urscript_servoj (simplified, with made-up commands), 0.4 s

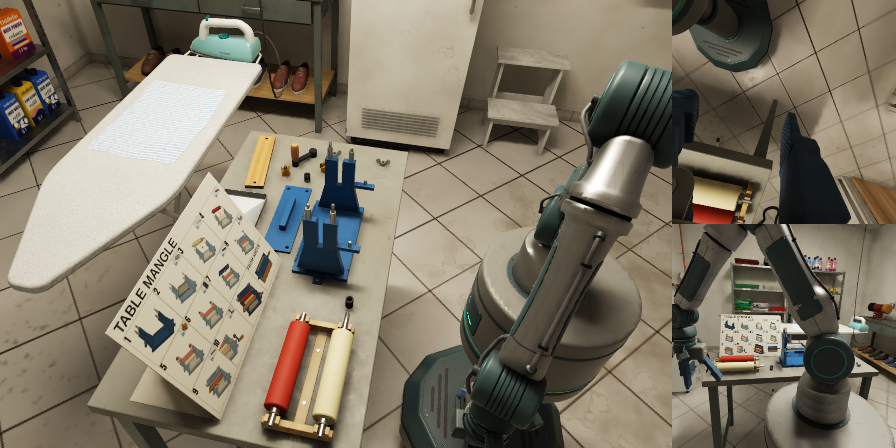R joints -67 25 119 0 36 67, 212 423 98, 0 0 -100, 0 100 0, 90. Torso joints 130. Base. Camera 392 738 919, 12 -70 -71, -98 -19 2
servoj([-1.1653, 0.4320, 2.0814, 0.0012, 0.6284, 1.1645])
rq_move(0)
set_torso([0.130])
set_base([0.000, 0.000, 0.0000])

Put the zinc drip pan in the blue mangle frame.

servoj([-1.1657, 0.4202, 2.0795, 0.0010, 0.6420, 1.1649])
set_torso([0.089])
